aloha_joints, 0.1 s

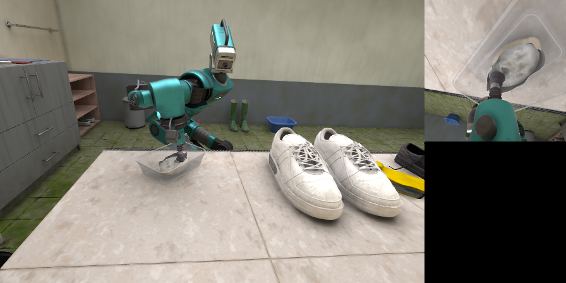R joints 119 97 -63 63 -84 97 8, 391 -603 685, 15 10 -98, -63 -75 -17, 0. Torso joints 95. Camera 721 -1020 968, -45 80 -39, 86 51 6
[2.085, 1.692, -1.097, 1.099, -1.465, 1.690, 0.138, 0.00, 0.095]

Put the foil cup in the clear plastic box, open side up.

[2.085, 1.684, -1.092, 1.089, -1.471, 1.702, 0.137, 0.00, 0.095]
